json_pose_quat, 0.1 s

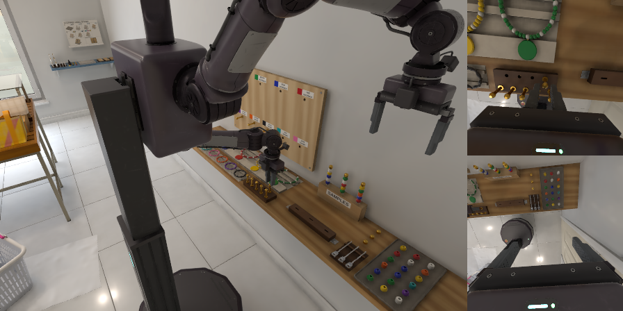R 370 -506 522, 0 0 -100, 0 -100 0, 110. L 455 -19 79, 0 0 -100, 0 -100 0, 21. Base. Camera -214 -731 793, 48 71 -51, 82 -57 -2
{"right": {"position": [0.370, -0.506, 0.522], "rotation": [0.001, -1.000, 0.000, 0.001], "gripper": 0.110}, "left": {"position": [0.455, -0.019, 0.079], "rotation": [0.001, -1.000, -0.001, -0.001], "gripper": 0.021}, "base": [0.000, 0.000, 0.000]}

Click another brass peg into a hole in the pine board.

{"right": {"rotation": [0.001, -1.000, 0.000, 0.002]}, "left": {"position": [0.455, -0.019, 0.062]}}
